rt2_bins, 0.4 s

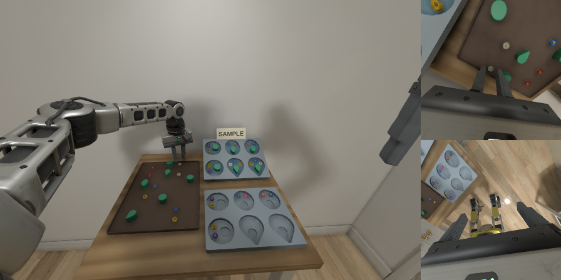R 344 -138 334, 0 0 -100, 0 -100 0, 110. L 546 393 46, 0 0 -100, -76 65 -1, 23. Base. Camera 121 40 431, 78 39 -49, 44 -90 0

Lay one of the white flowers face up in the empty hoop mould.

0 128 128 128 128 128 128 0 128 128 119 128 128 128 202 128 128 128
